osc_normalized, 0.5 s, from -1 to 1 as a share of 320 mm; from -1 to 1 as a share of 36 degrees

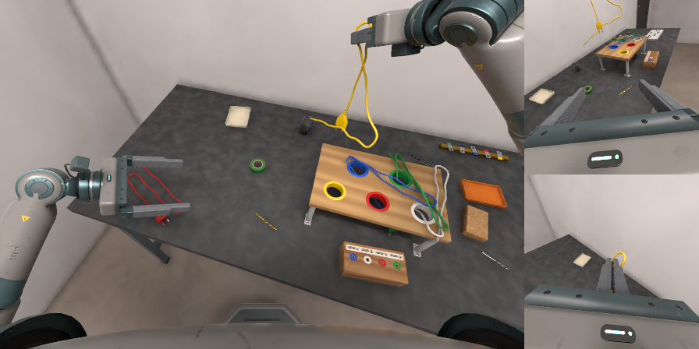R 684 -218 493, 83 24 -50, 28 -96 0, 3. L 451 206 246, 29 -87 -41, -95 -31 0, 128. Base. Head 0 54. Camera 127 0 744, 58 0 -82, 0 -100 0

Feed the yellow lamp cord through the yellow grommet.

[0.000, -0.002, 0.000, 0.000, 0.000, 0.000, 0.99, 0.000, -0.002, 0.000, 0.000, 0.000, 0.000, -1.00, -0.048, -0.393, 0.014, 0.000, 0.000]
